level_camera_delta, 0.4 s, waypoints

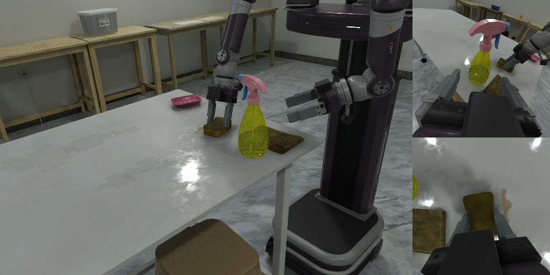R 16 475 1057, -19 94 -30, -85 0 52, 53. L 216 356 857, -92 36 16, 17 -1 99, 94. Camera 506, -2 45 89, 100 5 0

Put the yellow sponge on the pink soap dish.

R461502527500500500499 L499500500500500500500
